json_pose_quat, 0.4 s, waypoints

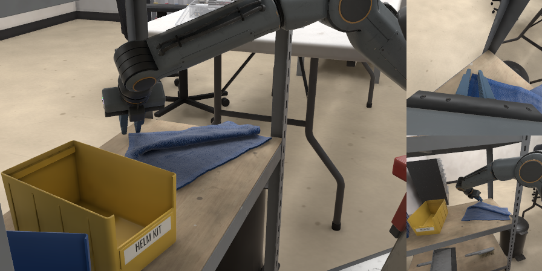R 544 664 594, 67 -10 -73, -13 -99 2, 22. Camera -504 953 1039, 83 -38 -40, -42 -91 -1
{"arm": {"position": [0.544, 0.664, 0.594], "rotation": [0.032, 0.929, -0.059, 0.363], "gripper": 0.022}}

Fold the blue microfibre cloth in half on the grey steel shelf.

{"arm": {"position": [0.543, 0.665, 0.584]}}
